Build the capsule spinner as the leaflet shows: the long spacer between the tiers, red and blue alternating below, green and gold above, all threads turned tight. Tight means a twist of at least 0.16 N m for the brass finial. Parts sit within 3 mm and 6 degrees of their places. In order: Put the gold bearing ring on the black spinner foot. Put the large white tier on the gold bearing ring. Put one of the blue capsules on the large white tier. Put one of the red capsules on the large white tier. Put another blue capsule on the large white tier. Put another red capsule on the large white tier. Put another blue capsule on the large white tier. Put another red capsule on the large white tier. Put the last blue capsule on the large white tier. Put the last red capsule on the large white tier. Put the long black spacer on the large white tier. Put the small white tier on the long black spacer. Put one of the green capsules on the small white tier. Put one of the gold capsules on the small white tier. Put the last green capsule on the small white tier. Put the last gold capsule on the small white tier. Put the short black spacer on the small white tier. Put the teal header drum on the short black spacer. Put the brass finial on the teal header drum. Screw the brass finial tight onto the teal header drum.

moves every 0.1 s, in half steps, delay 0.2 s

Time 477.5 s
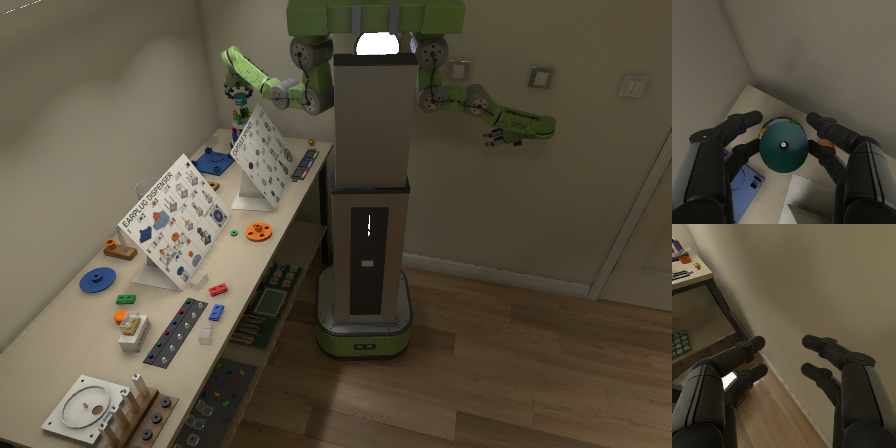C540 R667747687449554567580500560040t518472647i518528646m482528646r482472647e628684643 L391723749490583555598500519047t518532646i518468647m482468646r482533647e454686665

L500508497t500507500i500493500m500510497r500487497
L500502497t500510500i500490500m500505498r500492498
Lm500504499r500494499
Lm500503499r500496499
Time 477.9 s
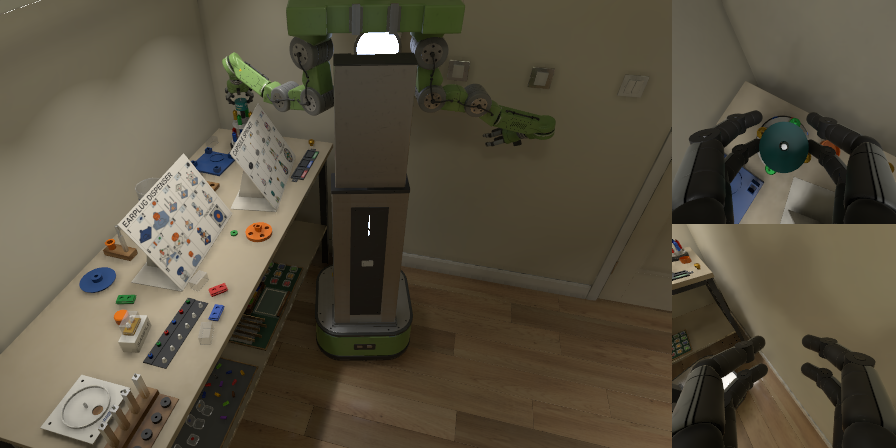C540 R667747688449554567580500560040t518472647i518528646m482528646r482472647e628684643 L391727749490583555598500519054t518535646i518465647m482467646r482533646e454687664

Lm500502499r500498499
Lm500501500r500500499
Lm500499500r500501500
Lm500498500r500502500
